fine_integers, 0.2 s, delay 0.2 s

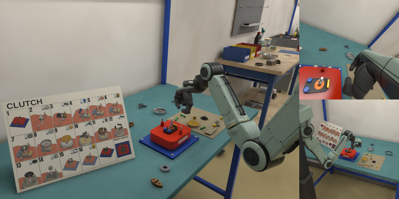R 599 -224 122, 8 9 -99, 85 -53 2, 13, tips 22 34 129, 23 79 130, 8 52 89, -13 48 79. Base. Camera 134 635 587, 56 -73 -39, -79 -61 3
59888,-22367,12193,-27078,-15045,-1708,1262,2229,3387,12854,2314,7906,13024,779,5213,8904,-1342,4839,7932,0,0,0

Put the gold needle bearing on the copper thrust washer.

60454,-31812,8028,-26575,-16023,-1780,1110,2233,3469,12802,2329,7814,13052,795,5213,9010,-1341,4829,8039,2,1,1
